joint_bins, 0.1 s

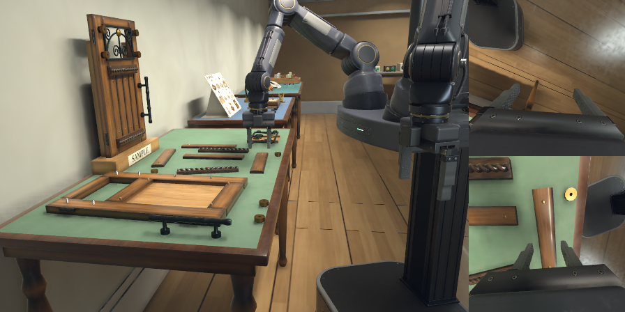R joints 1 53 9 102 -48 38 -27, 461 -137 69, -1 0 -100, -96 30 1, 56. L joints 42 23 -14 107 -11 35 -46, 282 521 133, 0 0 -100, 0 100 0, 110. Torso joints 578. Base. Camera 735 1141 385, -14 -96 -26, -99 15 -4

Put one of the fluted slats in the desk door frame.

127 135 124 125 125 123 131 129 128 128 128 128 128 128 128 255 128 128 128 128
